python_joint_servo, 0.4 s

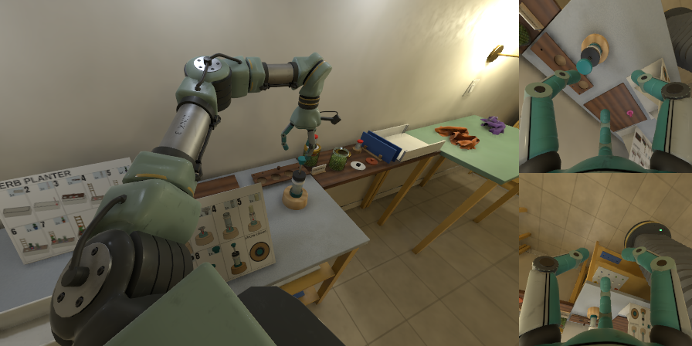R joints 123 -12 132 84 28 77 -44, 546 -349 299, 0 0 -100, -88 48 0, 55, tips 0 -36 147, 31 18 147, -31 18 147. L joints 115 41 -116 72 -103 105 -126, 582 342 322, 0 0 -100, -48 -87 0, 83, tips 0 50 147, 42 -24 147, -43 -25 147. Torso joints 487. Base. Head 44 40. Camera 89 60 672, 54 54 -65, 70 -71 0
right.servo_j([2.154, -0.207, 2.301, 1.460, 0.496, 1.350, -0.761])
right.gripper.move(0.055)
right.move_thumb(0.000, -0.036, 0.147)
right.move_index(0.031, 0.018, 0.147)
right.move_middle(-0.031, 0.018, 0.147)
left.servo_j([2.006, 0.720, -2.024, 1.255, -1.804, 1.841, -2.204])
left.gripper.move(0.083)
left.move_thumb(0.000, 0.050, 0.147)
left.move_index(0.042, -0.024, 0.147)
left.move_middle(-0.043, -0.025, 0.147)
torso.move(0.487)
base.move(0.000, 0.000, 0.000)
head.move(0.776, 0.697)

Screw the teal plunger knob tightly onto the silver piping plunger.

right.servo_j([2.148, -0.205, 2.301, 1.450, 0.495, 1.352, -0.757])
right.move_index(0.031, 0.018, 0.146)
left.servo_j([2.076, 0.806, -1.989, 1.460, -1.849, 1.916, -2.130])
left.gripper.move(0.090)
left.move_thumb(0.000, 0.053, 0.147)
left.move_index(0.046, -0.026, 0.147)
left.move_middle(-0.045, -0.027, 0.147)
